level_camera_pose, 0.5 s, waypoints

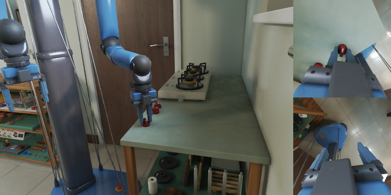R -402 209 638, 0 100 0, -73 0 -68, 94. L -30 356 772, 0 100 0, -95 0 -32, 28. Base. Camera 384, -2 32 95, 100 7 0
R399552410500600500427500432094 L492589443500600500405500468028 B500500500

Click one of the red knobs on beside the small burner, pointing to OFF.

L492589443500600500405500468000
